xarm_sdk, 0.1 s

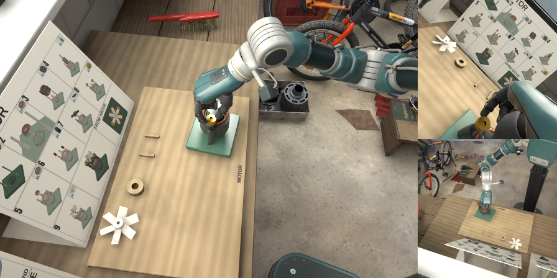R 515 -154 138, 0 0 -100, 89 46 0, 8, tips 10 31 124, 20 63 126, 6 45 69, -10 41 62, -22 41 57. Camera 365 280 721, 19 -53 -83, -93 -37 3
arm.set_servo_cartesian([514.7, -153.5, 137.5, 180.0, -0.3, 117.1])
arm.set_gripper_position(72)
arm.move_thumb(9.6, 30.8, 124.1)
arm.move_index(20.4, 63.3, 125.8)
arm.move_middle(6.5, 44.7, 68.7)
arm.move_ring(-9.8, 41.3, 62.4)
arm.move_little(-21.8, 40.6, 56.7)

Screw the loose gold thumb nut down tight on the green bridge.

arm.set_servo_cartesian([514.3, -153.7, 137.5, 180.0, -0.2, 117.0])
arm.set_gripper_position(0)
arm.move_thumb(17.4, 40.0, 121.1)
arm.move_index(17.0, 53.8, 122.8)
arm.move_middle(6.4, 44.7, 68.3)
arm.move_ring(-9.8, 41.2, 61.9)
arm.move_little(-21.6, 40.6, 56.9)
